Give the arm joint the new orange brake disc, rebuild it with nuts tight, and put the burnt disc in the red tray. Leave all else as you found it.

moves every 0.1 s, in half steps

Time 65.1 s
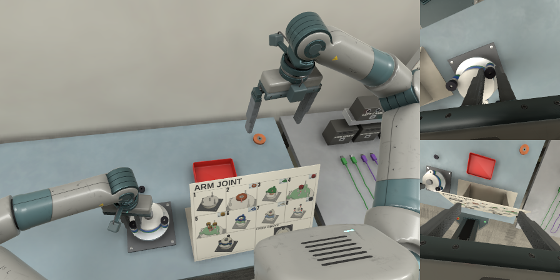C554 R550659376500600500596500529128e626629380 L456748340500600500400500492025e384667297

L500498498500356500500
L500498498500356500500
L500498498500358500500
L500498498500358500500
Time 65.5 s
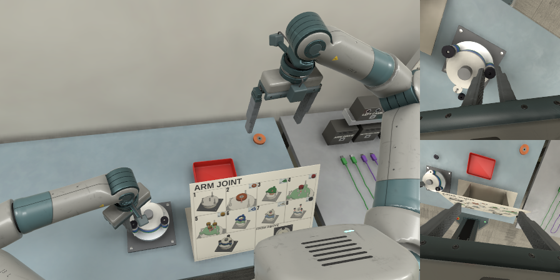C554 R550659376500600500596500529128e626629380 L456748340500600500441500420025e384671296

L500498498500356500500e503520496
L500498498500356500500
L500498498500356500500
L500498498500356500500
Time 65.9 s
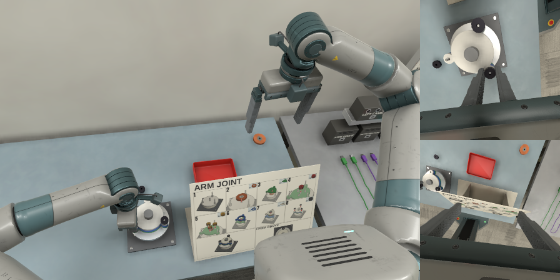C554 R550659376500600500596500529128e625629380 L456748340500600500522500402025e385675295

L500498498500356500500
L500498498500356500500e507522497
L500498498500356500500
L500498498500356500500
